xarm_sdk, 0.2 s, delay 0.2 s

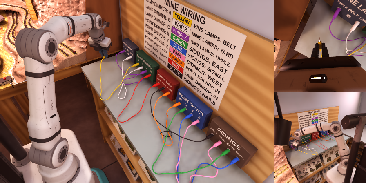R 474 379 103, 20 15 -97, 58 -81 0, 10. Camera 150 -527 727, 36 62 -69, 86 -52 -2
arm.set_servo_cartesian([474.5, 379.1, 103.1, -179.8, -14.2, 35.5])
arm.set_gripper_position(81)

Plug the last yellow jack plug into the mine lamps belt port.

arm.set_servo_cartesian([521.1, 357.4, 108.6, -180.4, -14.3, 8.9])
arm.set_gripper_position(3)
